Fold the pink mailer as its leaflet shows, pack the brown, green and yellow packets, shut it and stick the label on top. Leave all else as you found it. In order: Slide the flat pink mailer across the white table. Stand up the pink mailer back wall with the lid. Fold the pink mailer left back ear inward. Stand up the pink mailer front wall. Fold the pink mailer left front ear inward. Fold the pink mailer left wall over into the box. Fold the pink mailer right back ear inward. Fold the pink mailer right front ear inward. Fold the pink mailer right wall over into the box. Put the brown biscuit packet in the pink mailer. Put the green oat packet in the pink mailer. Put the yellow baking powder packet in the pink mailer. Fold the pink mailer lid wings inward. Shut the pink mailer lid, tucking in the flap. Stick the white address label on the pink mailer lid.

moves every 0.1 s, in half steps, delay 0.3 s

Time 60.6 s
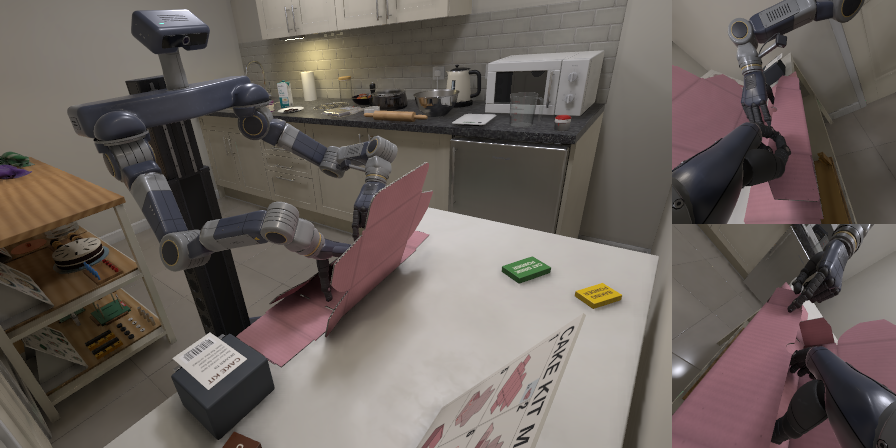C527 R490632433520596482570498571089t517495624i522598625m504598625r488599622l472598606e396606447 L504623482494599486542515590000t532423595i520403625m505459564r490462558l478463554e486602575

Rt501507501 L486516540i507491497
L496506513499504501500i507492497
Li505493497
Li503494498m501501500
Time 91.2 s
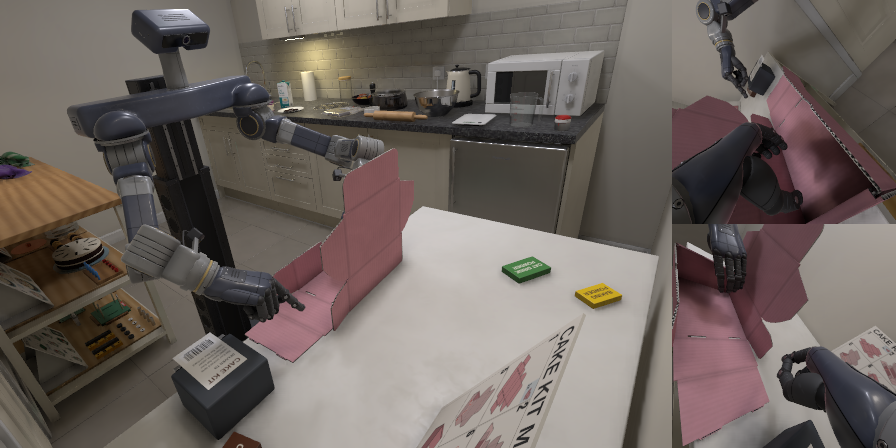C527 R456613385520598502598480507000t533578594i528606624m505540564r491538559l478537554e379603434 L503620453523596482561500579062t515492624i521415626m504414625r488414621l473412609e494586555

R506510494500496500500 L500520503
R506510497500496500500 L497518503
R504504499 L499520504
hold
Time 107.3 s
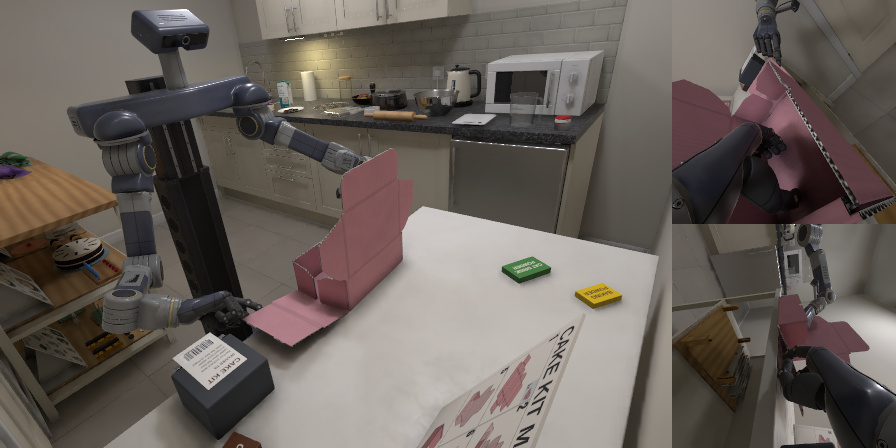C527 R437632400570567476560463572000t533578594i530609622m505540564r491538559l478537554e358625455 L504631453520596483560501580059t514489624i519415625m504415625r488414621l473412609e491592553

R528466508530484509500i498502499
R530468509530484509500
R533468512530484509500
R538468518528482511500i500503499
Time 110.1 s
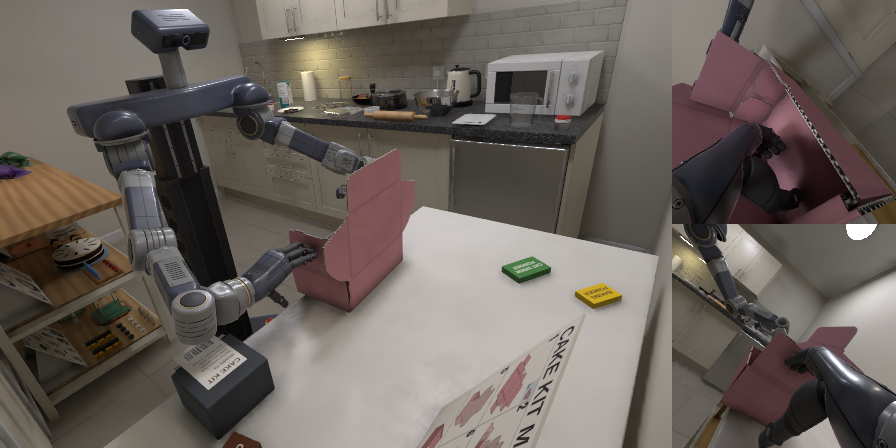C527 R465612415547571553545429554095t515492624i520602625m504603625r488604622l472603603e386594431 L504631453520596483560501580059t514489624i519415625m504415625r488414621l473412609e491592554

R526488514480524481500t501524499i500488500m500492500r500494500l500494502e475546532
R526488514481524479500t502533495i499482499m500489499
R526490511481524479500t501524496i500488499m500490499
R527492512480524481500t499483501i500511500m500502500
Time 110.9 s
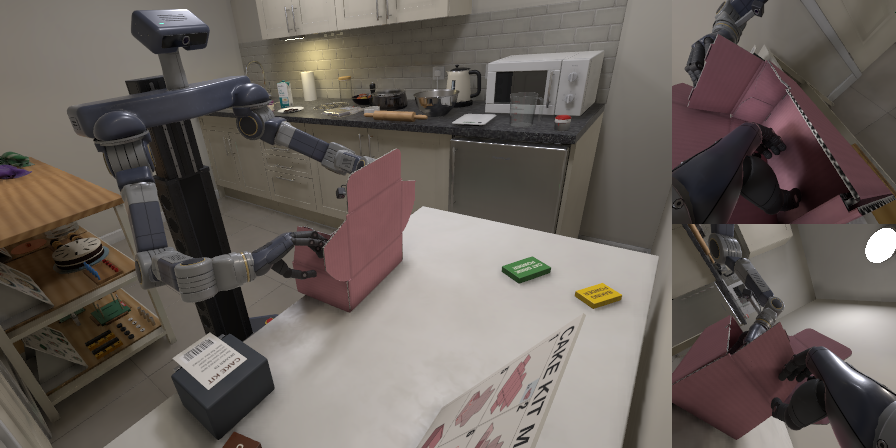C527 R477607418578562509546433559043t516522624i521576625m504583625r488588622l472590609e376615445 L504631453521596483560501580059t514489624i519415625m504415625r488414621l473412609e491592554

R520538525476500519500i500497500m500498500r500498500l500497500
R510532515473500522500t500503500i500494500
R504524507471500525500t500499500
R503522506471500525500i500492500m500496500r500496500l500496500
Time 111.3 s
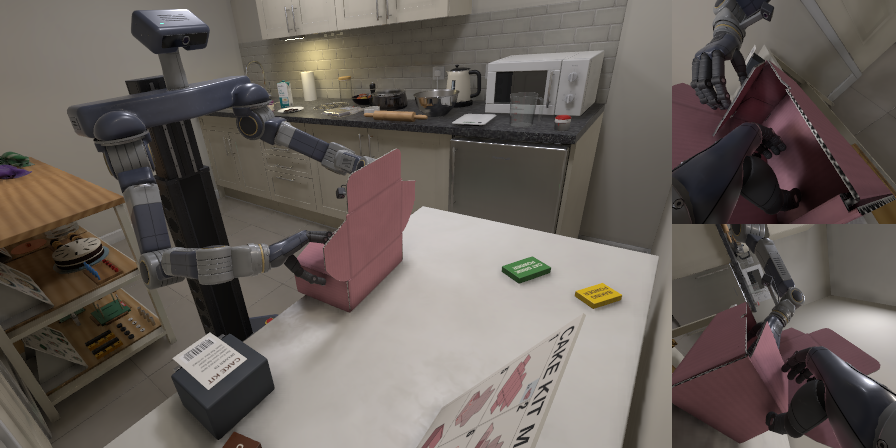C527 R483613424575566496551446566059t515512625i521588625m504583625r488584622l472586609e376619450 L504631453521596483560501580059t514489624i519415625m504415625r488414621l473412609e491592554

R500518503471500522500i501500500m500495500r500495500l500491500
R497520497471500522500m500495500r500495500l500496500
R496520496471500522500t500505500i500497500m500499500r500496500l500498500
R497520497471500522500t500508499i500494500m500500499e503484483
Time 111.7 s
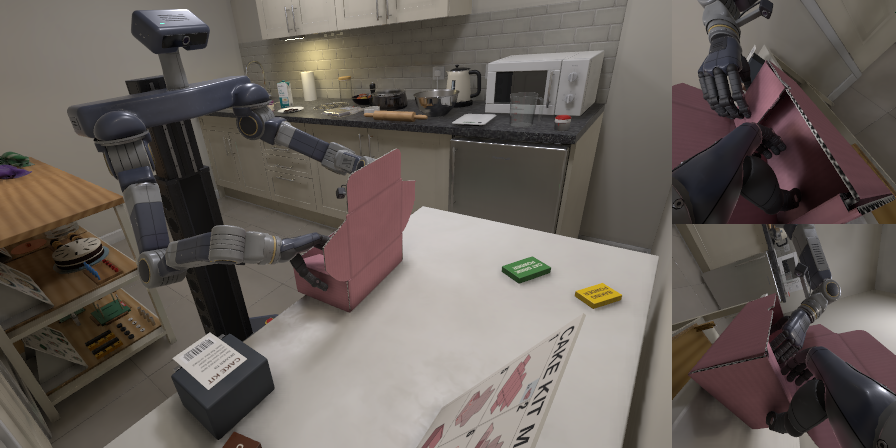C527 R483619425563575480559471576054t515512625i520582625m504578625r488579622l472580609e377617448 L504631453520596483560501580059t514489624i519415625m504415625r488414621l473412609e491592554

R497520497471500519500i500493500m500499499
R494518494468500516500t500506499i501494500m500497500r500497500l500497500
R496520496469498515500t500505500i500495500m500497500r500497500
R497518497472498515500i500495500m500497500r500496500l500496500
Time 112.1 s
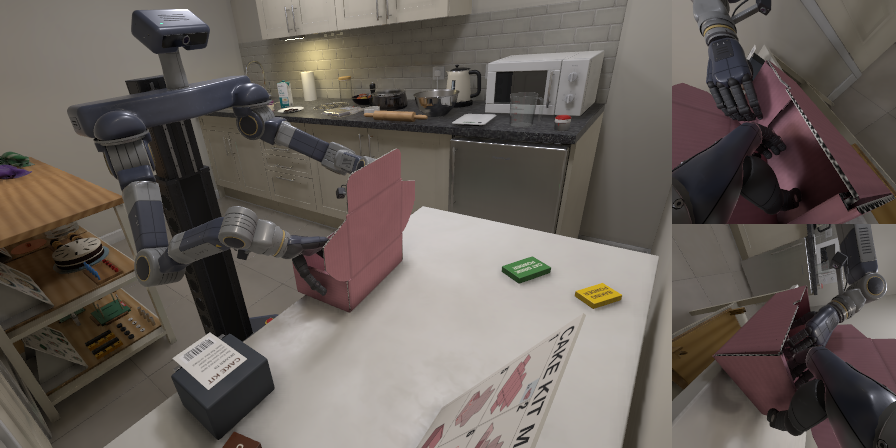C527 R482623424550578462561499579046t515517624i520581625m504576625r488574622l472576609e378614445 L504631453521596483560501580059t514489624i519415625m504415625r488414621l473412609e491592554

R497512497482500510500t500504500i500495500m500497500r500497500l500497500
Rt500503500i501495500m500496500r500497500l501496500
R500502500497500500500t500503500i501495500r500497500
hold
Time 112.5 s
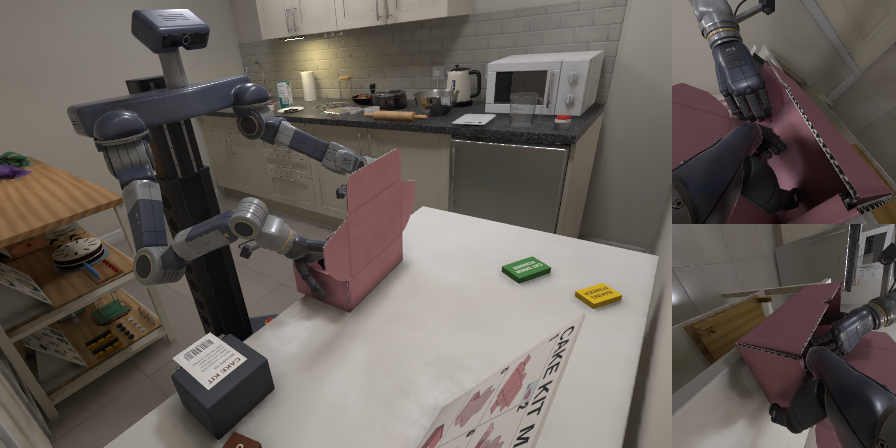C527 R481626422543573446559523577037t515522624i520576625m504572625r488571622l472573609e379613444 L504631453521596483560501580059t514489624i519415625m504415625r488414621l473412609e491592554

Ri500494499
hold
hold
Rt501501500
hold
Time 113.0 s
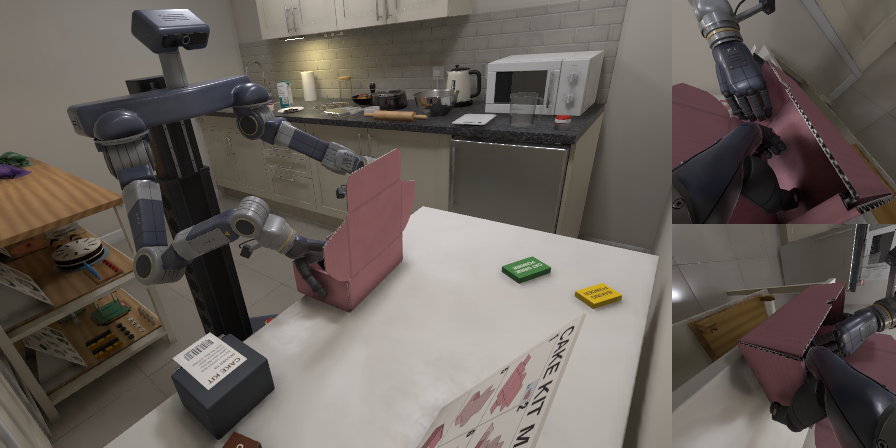C527 R481626422543572445559524577033t515524624i521575625m504570625r488567622l473569609e379613444 L504631453521596483560501580059t514489624i519415625m504415625r488414621l473412609e491592554

R499504499
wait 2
Rt501503499
hold
Rt501504499i500493499m500497499
R499504499500502500500
R497502497507502496500
R497502497513502490500t500503500i500492499m500497499
R496500496517502486500t500506499i500489498m500494499r500498500l500497500
R496498496517502486500t500506499r500497500
R499496496510502490500t500507498i500489498m500494499l500497500
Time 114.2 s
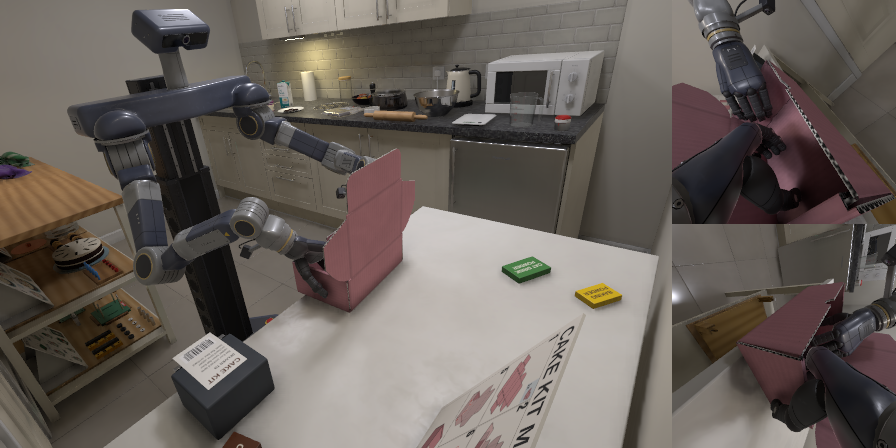C527 R481626422543573447559521578029t516528623i520574625m504569625r488567622l473569609e379613444 L504631453520596483560501580059t514489624i519415625m504415625r488414621l473412609e491592554

Rt500508498i500490498m500494498r500497500l500497500
Rt500510497i500490498m500493498
Rt500511497i500489498
R497498497t500509498i500491499m500495499
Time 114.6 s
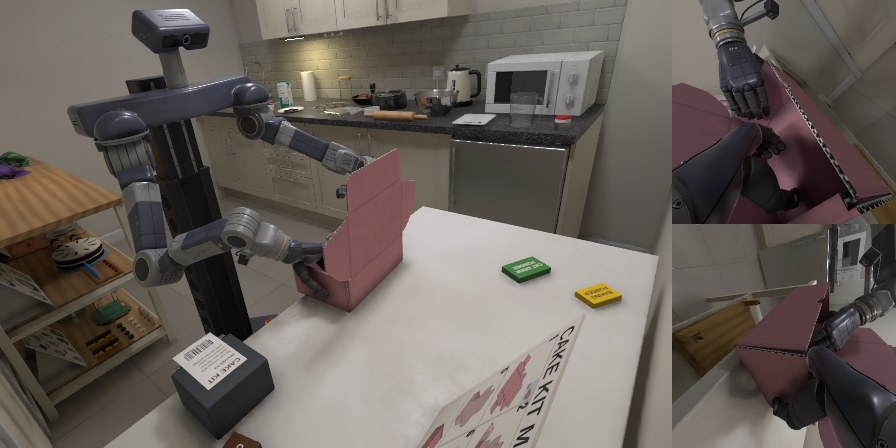C527 R481627422549574454561508579022t516531623i520570625m504566625r488565622l473567610e376615446 L504631453520596483560501580059t514489624i519415625m504415625r488414621l473412609e491592554

R497498497493500504500t500503499i500497499m500498499
R500498497487500510500t500499500i500501500m500501500r500501500l500501500
R501500499485500513500t500498500i500502500m500502500r500503500l500503500
R500500500482500513500t500496500i500502500m500503500r500505500l500505500
R500502500480502514500t500497500
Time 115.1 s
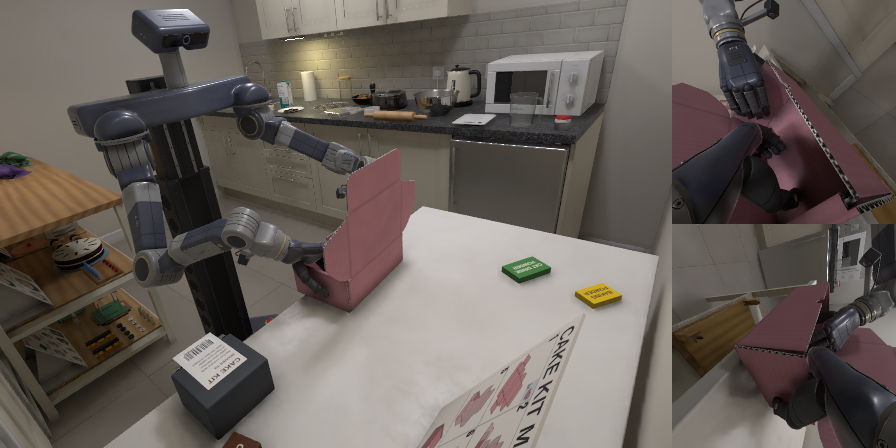C527 R481627422548574452561512579022t516531623i521571625m504566625r488563622l473564609e377615445 L504631453521596483560501580059t514489624i519415625m504415625r488414621l473412609e491592554

R501504501483502514500i500500499
R501504501489500509500m500501499
hold
Ri501497500
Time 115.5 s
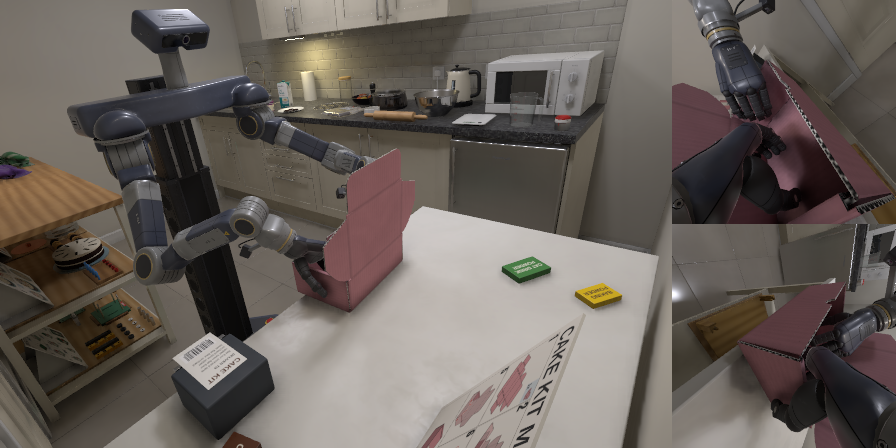C527 R481626422541571443559526576030t516527623i520575625m504569625r488567622l473569609e379613443 L504631453521596483560501580059t514489624i519415625m504415625r488414621l473412609e491592554

R501506501500502503500t500496502i501501501m500498501r500496500l500497500
Rm500497501r500495500l500495500
Rt500498501m500502501r499498500l500498500
Rt501515496i500493499m501499499r500505500l500505500
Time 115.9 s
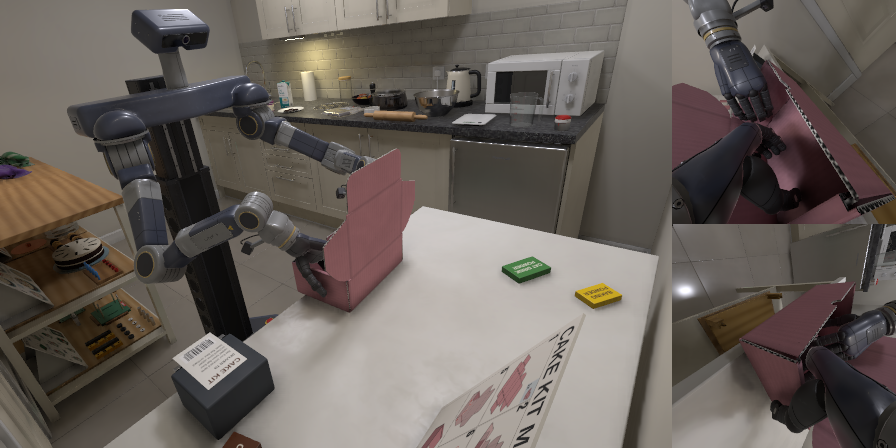C527 R481626422539570440558532575032t515526623i520576625m504570624r488568622l473569609e380612443 L504631453521596483560501580059t514489624i519415625m504415625r488414621l473412609e491592554

Rt503532490i500484497m501495498r500506500
Rt504539483i500477494m501489496
Rt503527488i500476494m500487495
Rt503526488i500475493m500485495r500498500l500498500
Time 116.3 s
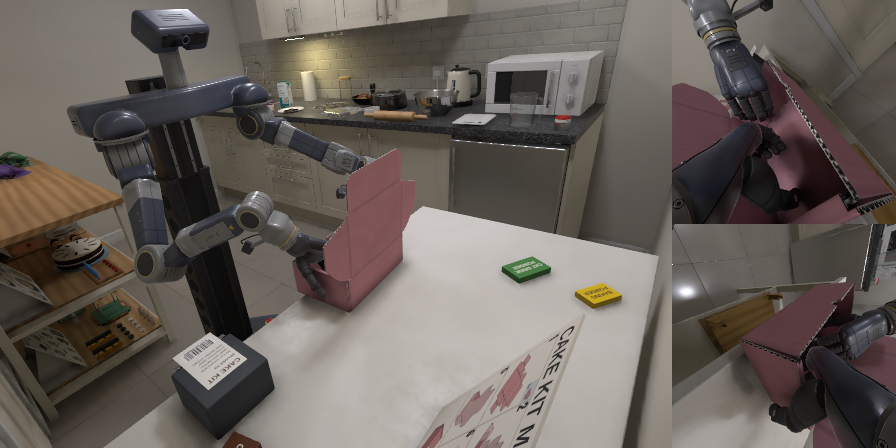C527 R481626422539570441557532575035t515524624i521578625m504571625r487565622l472567610e381611443 L504631453521596483560501580059t514489624i519415625m504415625r488414621l473412609e491592554

Rt503525489m500488497r500496500l500496500
Rt504526488i499488497m500494500r500494500l500494500
Rt504527487i499487497r500495500l500495500
Rt504528486i499487496m500494499r500496500l500496500
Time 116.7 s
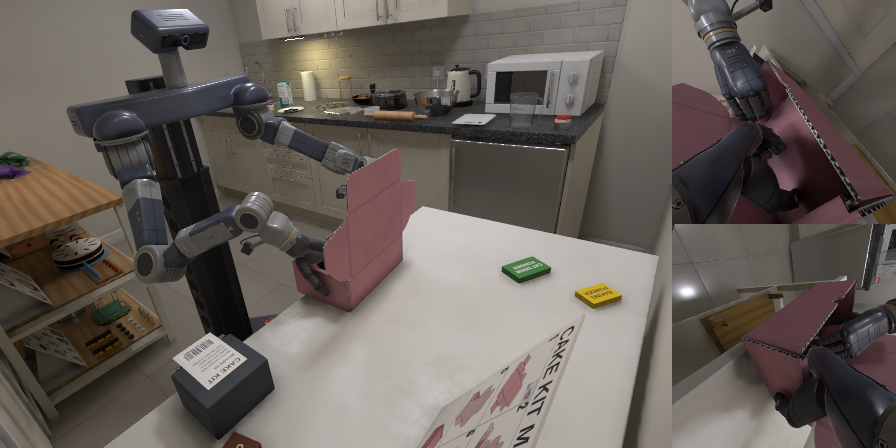C527 R480626421538570440558532575006t516540620i521562622m504561621r488569622l472571610e381611443 L504631453521596483560501580060t514490624i519416625m504415625r488414621l473412609e491592554

Rt504529486i500485495m501492498r500497500l500497500
R506506508t504529485i500484494m501492497r500497500l500497500
hold
R504508507500500500500m500492496
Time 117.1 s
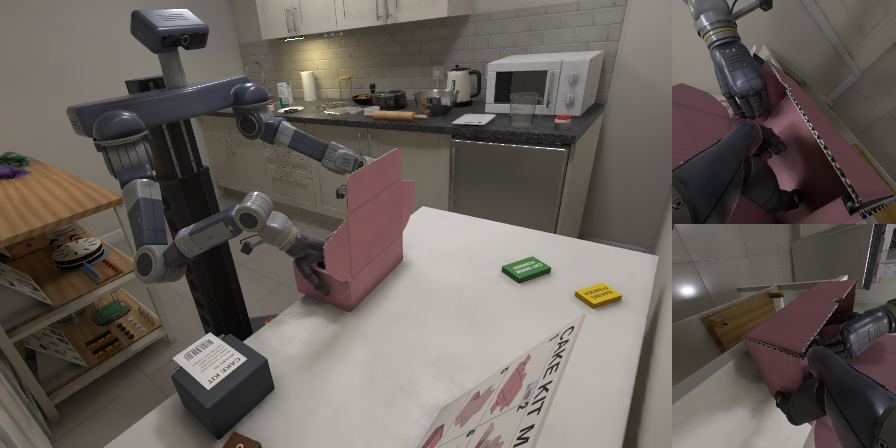C527 R480626421538570440558533575005t516540621i521562624m504559623r488561622l472563610e381611443 L504631453521596483560501580060t514490624i519416625m504415625r488414621l473412609e491592554

R504508507501500499500m500491496
R504506507510500493500
R503504506521500484500
R503504506528500480500
R503502506528498480500
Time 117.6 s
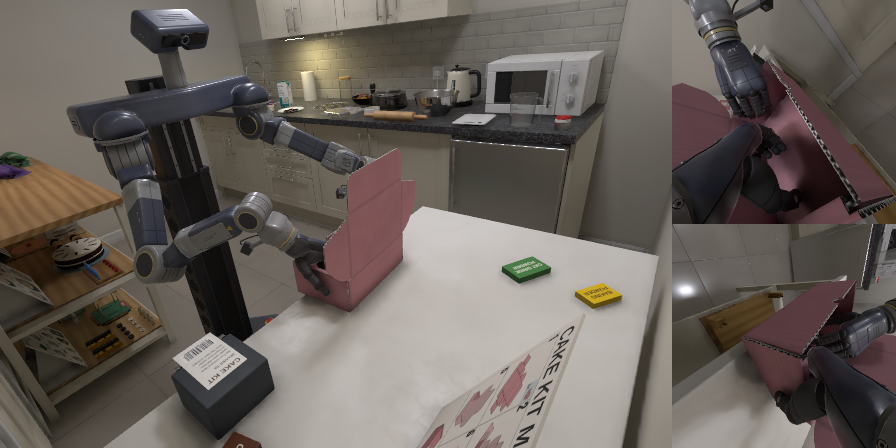C527 R480626421539570441558531575005t516540622i521561624m504558623r488560622l472562610e380612443 L504631453521596483560501580059t514490624i519416625m504415625r488414621l473412609e491592554

R503502506518498487500t506529485i499487495m501490495
hold
hold
R506506508m500488494r500495498
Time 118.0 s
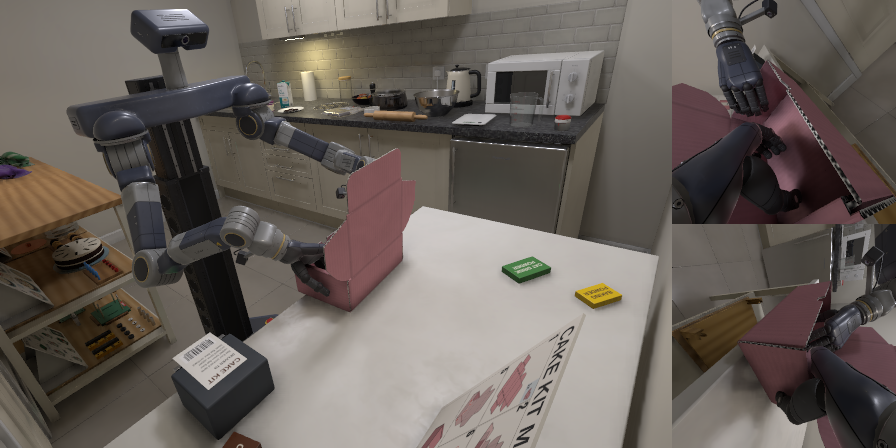C527 R480626421549574454561509579004t514541621i521560623m504559624r488560622l472562610e377615445 L504631453521596483560501580060t514490624i519416625m504415625r488414621l473412609e491592554

R506510508t506522490i500491497m500490495r500496498
R506518508t505515494i500495498m501492495r500497499
R507526507t505512496i500497499m501493496r500498499
R504530507t505509497i499500500m501494497r500499500
R503532506t504508498i500502501m500496499r500501500
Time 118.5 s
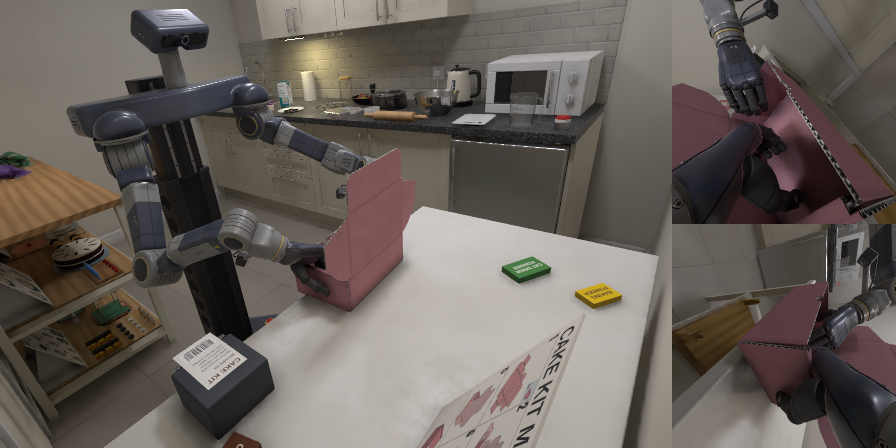C527 R480626421550574454561508579004t514541621i521560623m503559624r487559621l472562610e376616446 L504631453521596483560501580060t514490624i519416625m504415625r488414621l473412609e491592554

R503532506t502510497i500501500m500501502r501500500
Rt502509497
R503526503t502509497
Rt503508497i500501500
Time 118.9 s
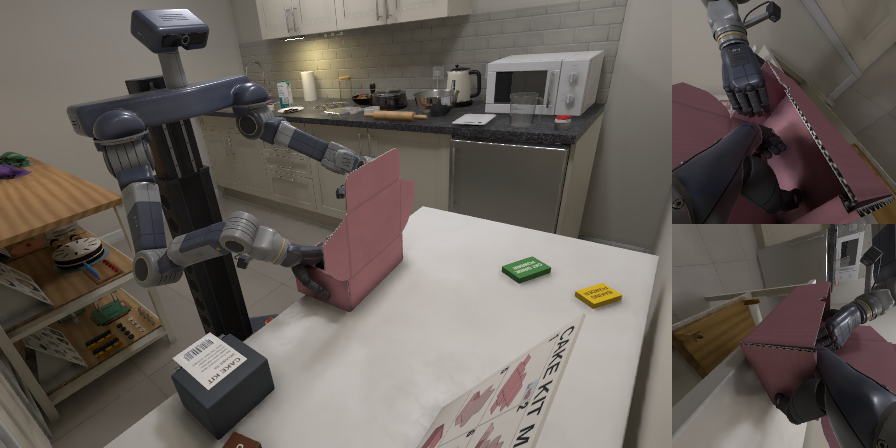C527 R481628422550574455561507579006t515538623i520560623m504557622r487558621l472562610e376616446 L504631453521596483559501580059t514489624i518415625m504415625r488414621l473412609e491592554

Rt503507498i500501501r499500500
hold
Rt503512496i500498500m500498500l500499500 L500512503
R503518503t505524490i500491497m500495498r500498499 L500490503503500500500
R503512503t507535482i500485494m500492497r501496499 L501464501503498500500e513476501
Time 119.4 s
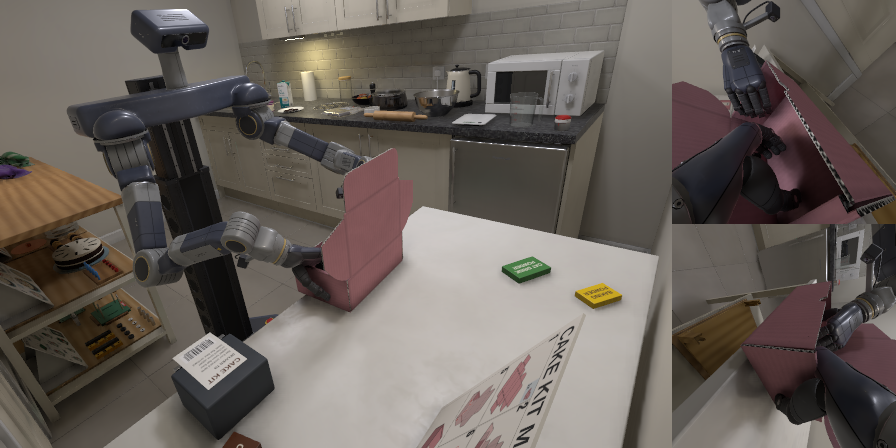C527 R480629422548575455562507579008t513537623i520561624m504559624r488558621l472562610e377616446 L504631453521596483560501580059t514489624i518415625m504415625r488414621l473412609e491592553

R503506503t507534481m500491496 L503442500501496499500t501502500i501499500
R504502501t507534481i499485494m500490496l500498500 L499434504501494499500
R514502491497500494500r500495498 L485426519501494501500
R522502480 L469422534503496506500t500504500i500497500m500496500r500496500l500499500
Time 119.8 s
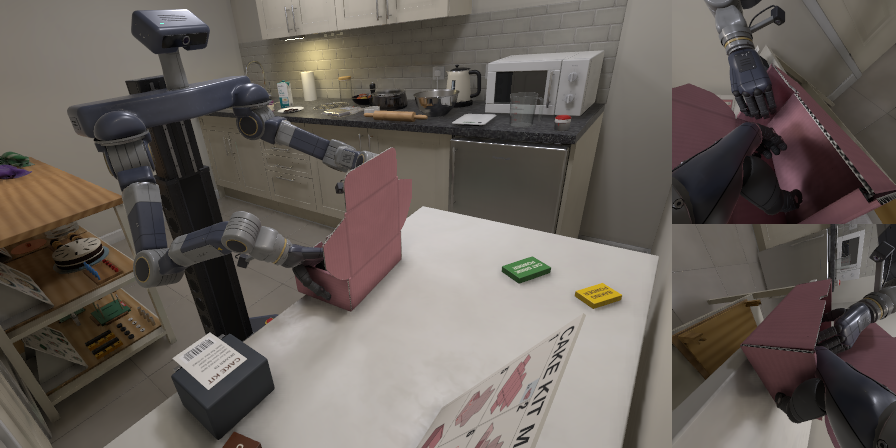C527 R481629422548576455561508579004t514540623i521559623m504559624r488558621l472561610e377616446 L505626453521597485559500581061t515491624i520415625m504415625r488414621l473412609e492590554

R525502474499502496500m501489495 L474426541503494508500t500505500i500495500m500494500r500495500l500498500e515472525
R526502470 L489434540503490508500
R528502471499502496500 L519454535500480508500r500498500l500496499
R528502471 L547472532496470510500l500497499
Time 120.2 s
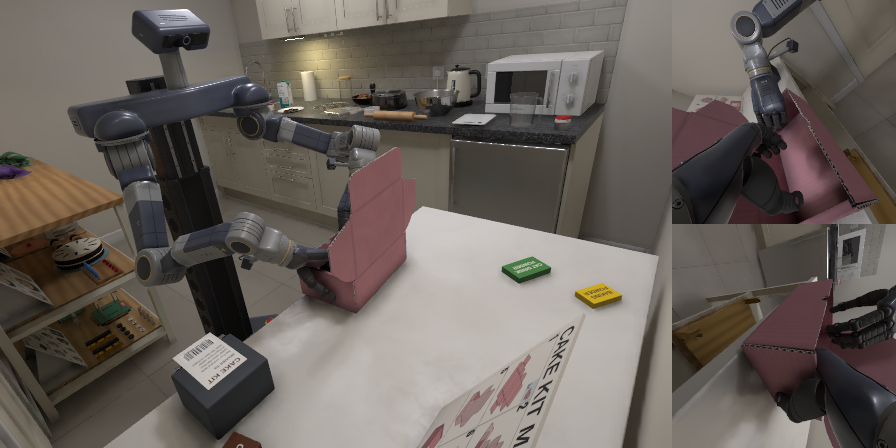C527 R484629419548575455561508579004t514540623i520559624m503559624r487558621l472559610e378614445 L500610459519597487555501583066t515494624i521413625m504413625r488412622l472411609e495584556

R528502471500502494500 L563480533495468511500
R528502471 L568484533495468511500
R526502470499502496500 L570486531494466509500e503494528
R526502470 L571486530494466509500e503492528
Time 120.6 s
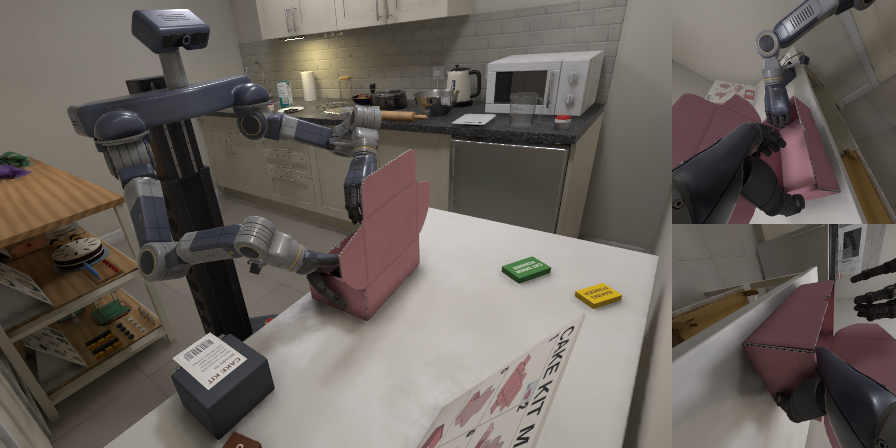C527 R491629412547575454563508578004t514540623i520559624m504558624r487558621l472559610e385608441 L509600467514598488537506593073t515497624i521410625m504409625r488409622l472408608e497581565

R525502471499502496500 L570484531494466509500
R525502471 L570484531494466509500
R524502473499502496500t505533481 L570484531494468509500
R524502476 L571484533493468510500
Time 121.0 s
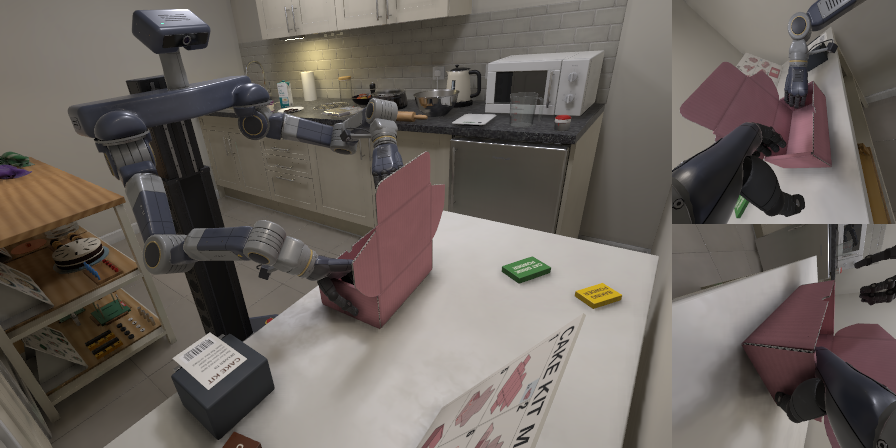C527 R496629405546575454564508577004t514540623i520559624m504558624r487558621l472559610e391602439 L525597474509599487510512599073t515497624i521410625m504409625r488409622l472407608e498580571

R518502478 L570484531493466510500e503486511
R512502484 L566486530494468509500e504482510
R507502493498502493500 L538492518499482504500
R501502499 L510496504500494500500
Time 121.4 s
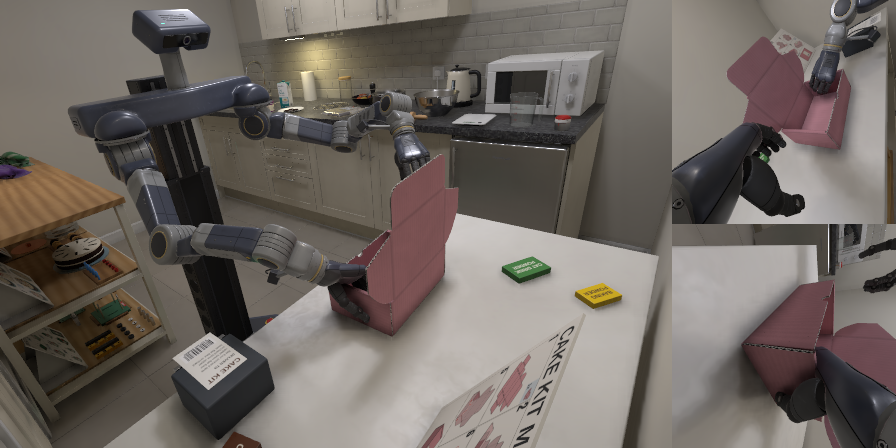C527 R501629400546575453564508576004t514540622i520559624m504558624r487558621l472559610e396597438 L539594481505599484487516598073t515497624i521410625m504409625r488409622l472407608e498579574

R499502499499500496500
hold
R500502500
hold
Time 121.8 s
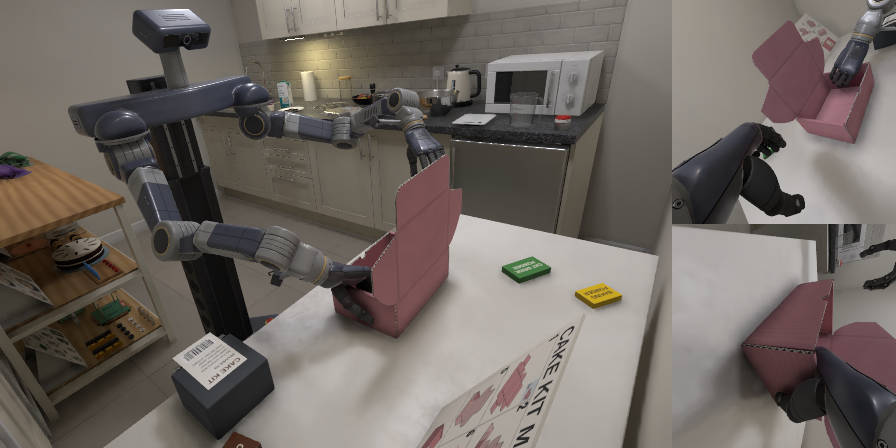C527 R502629399546575453565508576004t514540622i520559624m504559624r487558621l472559610e397595438 L546592484504598483475517595073t515497624i521410625m504409625r488409622l472407608e498577575

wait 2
L496500499
hold
L497498497
hold
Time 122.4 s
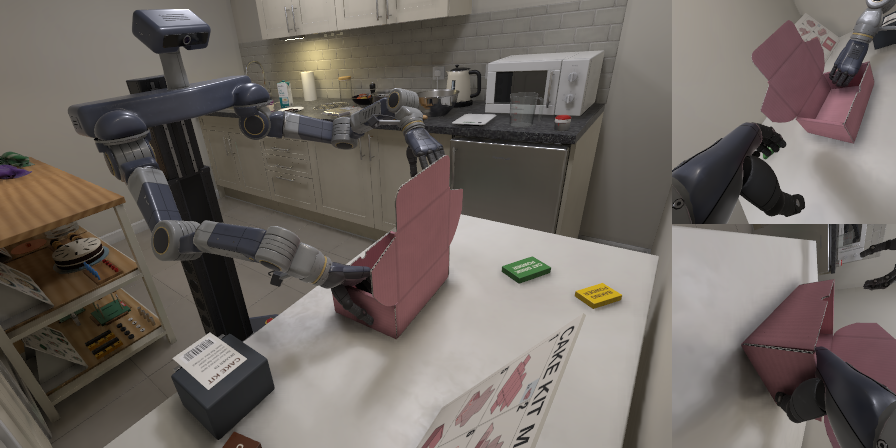C527 R502629399546575453565508576004t514540622i520559624m504559624r487558621l472559610e398595438 L546593484505598483475517595073t515497624i521410625m504409625r488409622l472407608e498577575

hold
R500500500t502518493i500492497m501494498r500498499
R500498500t500499500i500499500m500499500r500499500
R500496500t500499500i500502500m500501500r500502500l500502500
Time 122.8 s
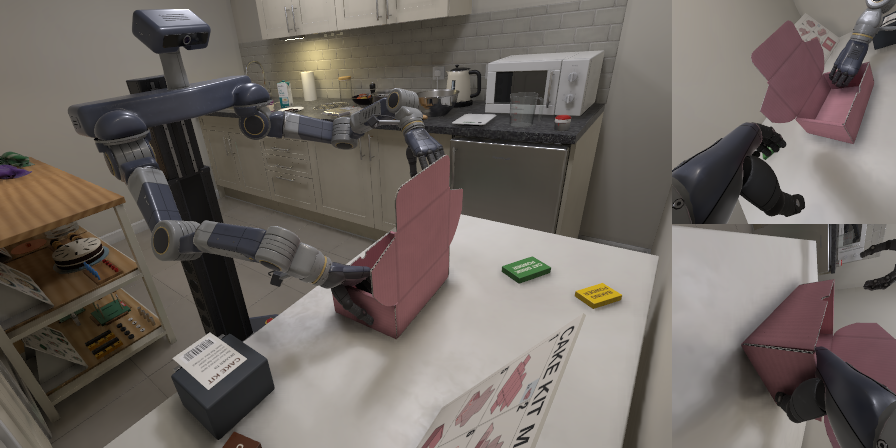C527 R502629399546575453565508576004t514540622i520559624m504559624r487558621l472559610e398595438 L546593483505598483475517595073t515497624i521410625m504409625r488409622l472407608e498577575

R499494499t500498500i500503500m499503500r500503500l500503500
R497492500t500498499i500504500m500504500r500505500l500505500
R499492501t500490500i500509501m500508500r500509500l501509500 L496498501
R497492503t500480500i500518501m500516500r500514500l500514500
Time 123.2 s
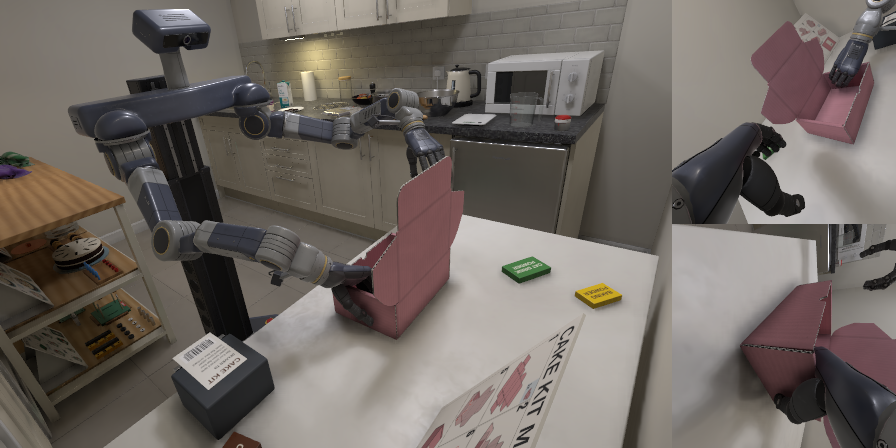C527 R503628399546575452565508576008t514537623i520560624m504560625r487559621l472560610e398595438 L546593483505598483475517595073t515497624i521410625m504409625r488409622l472407608e498577575

R497486503501500499500t501474501i500525501m500520500r500519501l500522500
R496460501506502503500t501476501i501524501m500522500r500523500l499523499
R496432501510504510500i501513500r500516500l501515498
R492424500513506513500i501502500
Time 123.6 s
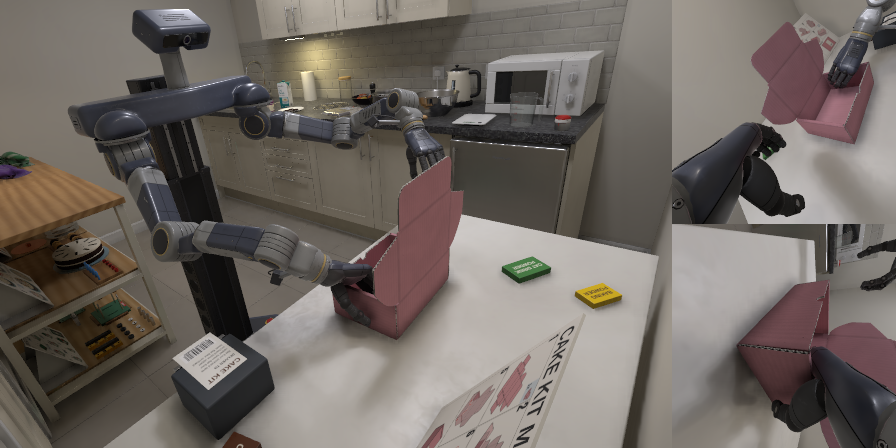C527 R503627399547574452565507576036t514523623i520575625m504573625r487571621l472573610e397595438 L546593483505598483475517595073t515497624i521410625m504409625r488409622l472407608e498577575

R486430500514506511500t500497500i500498500l501502499
R479444496517514505500e501466482
R470460491520522503500
R460472486521526501500l500499500
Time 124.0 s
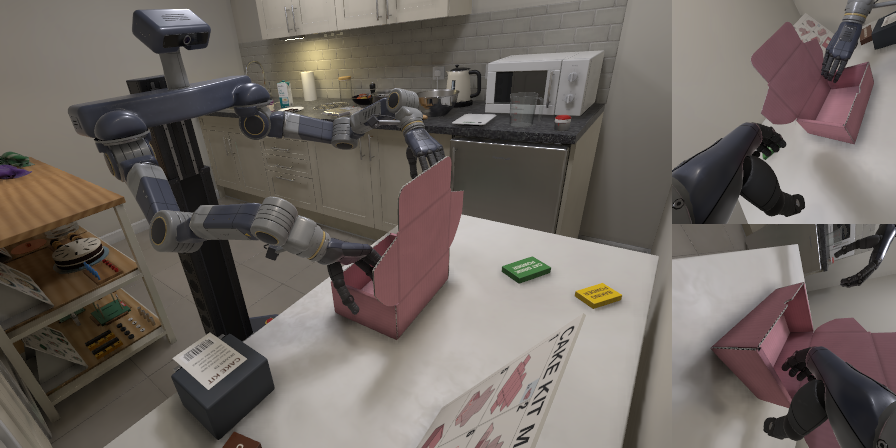C527 R501613399540581457567506574072t515504624i521591625m504590625r487590622l473592608e400588436 L546593483505598483475517595073t515497624i521410625m504409625r488409622l472407608e498577575

R457478487520528500500l500499501
R456482485520528500500l500498501
R456480485523528500500l500499501
R456480485523528500500l500501500
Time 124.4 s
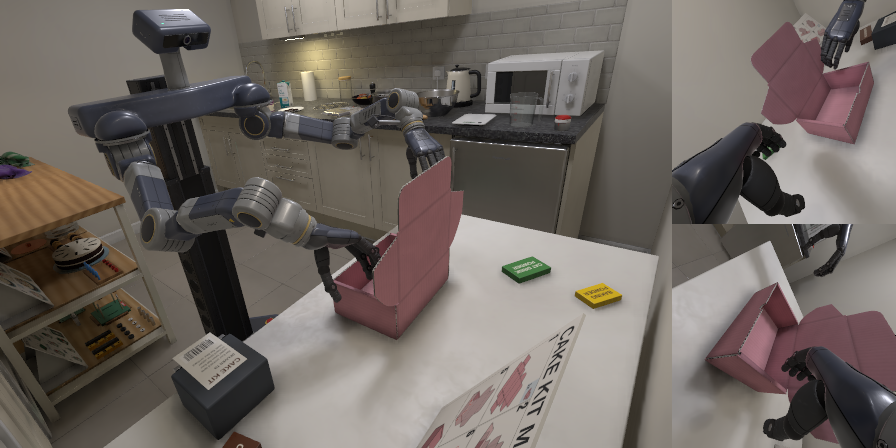C527 R494605396532588464579497562073t515503624i521590626m504591625r487591622l473592608e397585432 L546593483504598483475517595073t515497624i521410625m504409625r488409622l472407608e498577575

R456482485521528501500
R454482484521528501500
R454480484520528500500
R455480487521526501500
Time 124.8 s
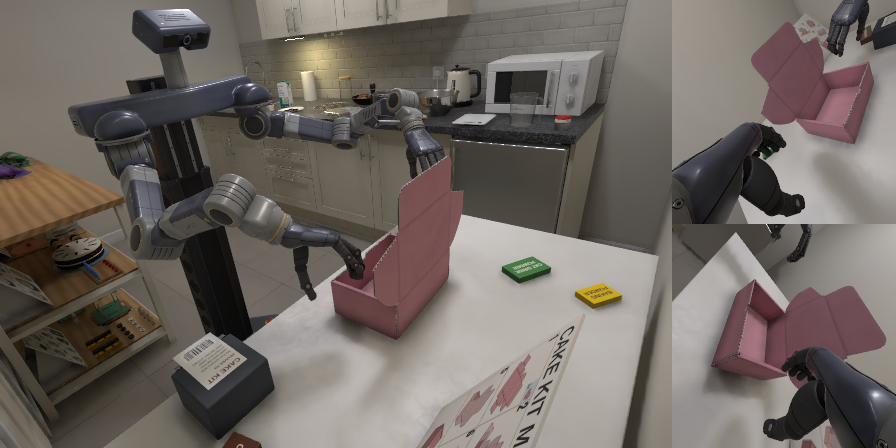C527 R485602393525593473590488542073t515503624i521590626m504591625r487591622l473592608e391588430 L546593483505598483475517595073t515497624i521410625m504409625r488409622l472407608e498577575

R454480484521526501500
R454482484521528501500
R455482487521528501500
R454480484521528498500
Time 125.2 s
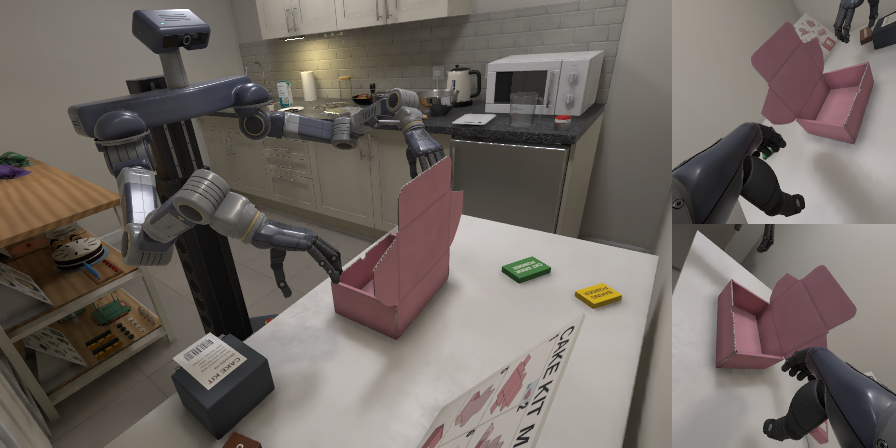C527 R474597389519597485597483517073t515503624i521590626m504591625r487591622l472592608e384590428 L546593483505598483475517595073t515497624i521410625m504409625r488409622l472407608e498577575

R459482485520526500500
R474490492513516501500
R490496499
hold
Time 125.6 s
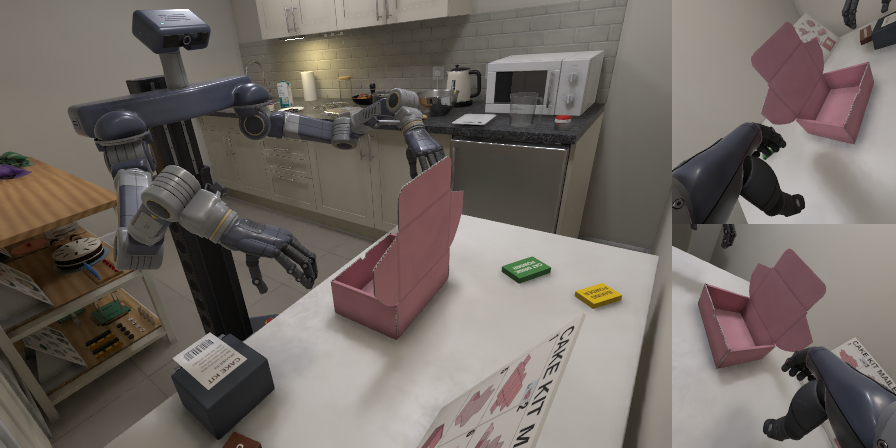C527 R465594387518598496598482495073t515503624i521590626m504591625r487591622l472592608e381591427 L546593483505598483475517595073t515497624i521410625m504409625r488409622l472407608e498577575

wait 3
R497498503
hold
R496498501
hold
hold
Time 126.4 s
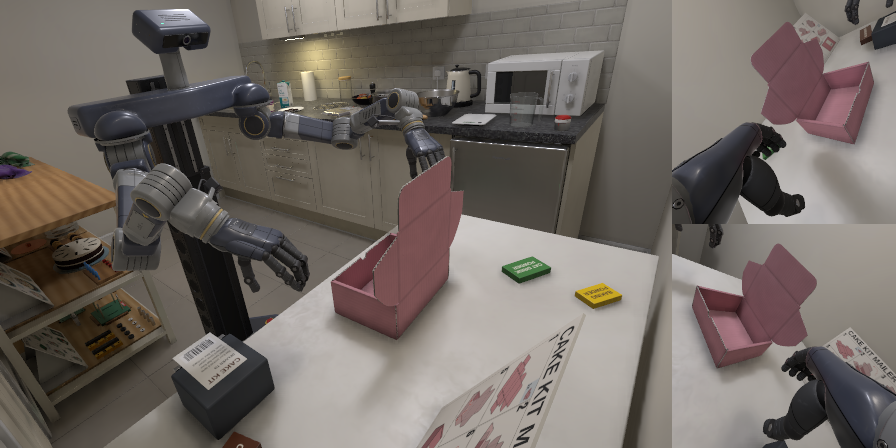C527 R463593386517599498598483490073t515503624i521590626m504591625r487591622l472592608e380591426 L546593483505598483475517595073t515497624i521410625m504409625r488409622l472407608e498577575

hold
B503500500
B511500500
B522500500
B533500500
B540500500
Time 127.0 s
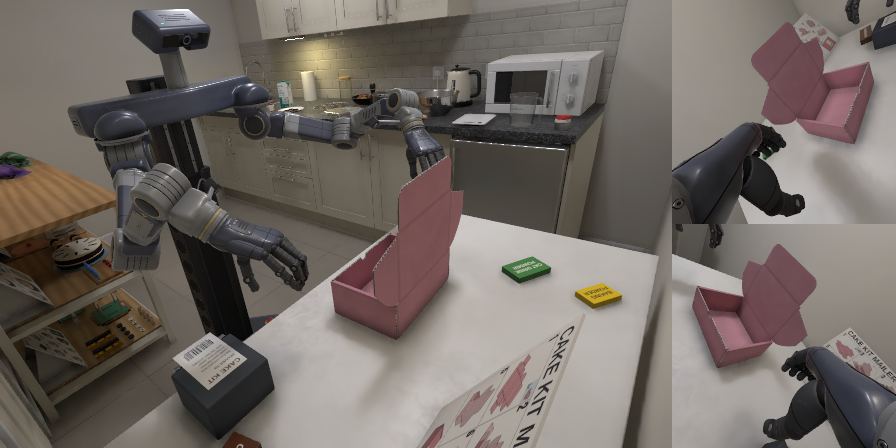C527 R463593386517598498598483490073t515503624i521590626m504591625r487591622l472592608e380591426 L546592483505598483475517595073t515497624i521410625m504409625r488409622l472407608e499577575

B544500500
B543500500
B539501500
B533501500
